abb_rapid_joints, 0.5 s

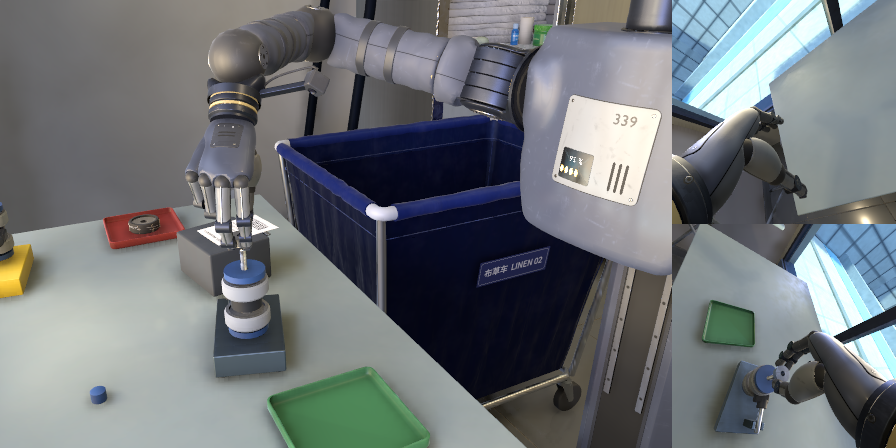R joints 111 58 -106 107 106 -52 -10, 524 -191 176, 0 0 -100, 58 81 0, 19, tips 15 29 124, 24 62 125, 6 65 125, -10 43 56, -22 42 51. L joints 41 64 -6 122 67 -103 31, 466 362 229, 0 0 -100, -100 0 0, 96, tips 15 12 123, 21 -106 124, 4 -106 125, -13 -107 122, -28 -104 102. Torso joints 632. Base. Camera 764 430 465, -48 -79 -39, -85 52 -1
T_ROB_R: MoveAbsJ [110.9,58.4,-106.1,106.9,106.5,-52.1,-9.8], vmax, fine, tool0;
T_ROB_R: g_MoveTo 19.0;
T_ROB_R: Set_thumb [15.2,29.4,124.1];
T_ROB_R: Set_index [23.5,61.7,125.3];
T_ROB_R: Set_middle [5.6,64.9,125.1];
T_ROB_R: Set_ring [-10.0,42.9,56.0];
T_ROB_R: Set_little [-21.8,41.8,50.9];
T_ROB_L: MoveAbsJ [41.1,63.7,-5.7,121.6,66.8,-102.5,31.4], vmax, fine, tool0;
T_ROB_L: g_MoveTo 96.0;
T_ROB_L: Set_thumb [15.0,12.0,123.1];
T_ROB_L: Set_index [21.1,-105.7,124.2];
T_ROB_L: Set_middle [4.0,-106.2,125.3];
T_ROB_L: Set_ring [-12.6,-106.9,121.5];
T_ROB_L: Set_little [-28.2,-104.4,102.2];
Set_torso [632.4];
Set_base [0.0,0.0,0.0];

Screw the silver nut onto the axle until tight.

T_ROB_R: MoveAbsJ [110.1,58.4,-106.3,107.0,106.2,-51.5,-9.8], vmax, fine, tool0;
T_ROB_R: g_MoveTo 4.4;
T_ROB_R: Set_thumb [15.8,40.8,121.1];
T_ROB_R: Set_index [22.6,55.7,123.7];
T_ROB_R: Set_middle [5.5,59.2,123.2];
T_ROB_R: Set_ring [-10.3,42.4,56.2];
T_ROB_R: Set_little [-21.4,41.7,51.0];
